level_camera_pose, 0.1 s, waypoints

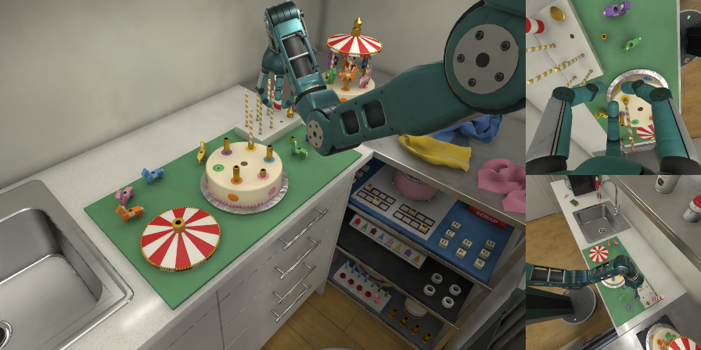R 50 463 830, -1 100 2, -9 2 -100, 29, tips 0 -23 152, 20 11 152, -20 11 152. Base. Camera 654, 2 66 75, 100 -2 0
R513616457499600502491502400029t500500500i500500500m500500500 B500500500

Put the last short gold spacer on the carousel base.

R526635470500600501478501402030t500499500i501501500m499501500
